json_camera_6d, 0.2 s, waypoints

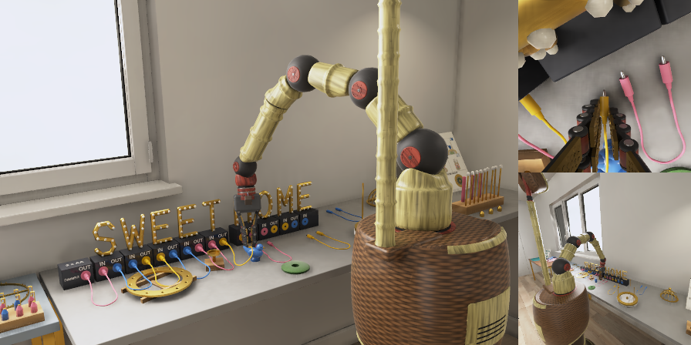R -33 254 1771, 6 100 4, 99 -6 13, 10. Base. Camera 671, -3 -97 -22
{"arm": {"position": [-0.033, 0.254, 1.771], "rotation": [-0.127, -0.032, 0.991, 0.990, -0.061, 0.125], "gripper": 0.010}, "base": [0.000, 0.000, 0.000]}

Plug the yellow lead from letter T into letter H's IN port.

{"arm": {"position": [-0.033, 0.240, 1.766], "rotation": [-0.140, -0.033, 0.990, 0.988, -0.063, 0.138], "gripper": 0.000}, "base": [0.000, 0.000, 0.000]}
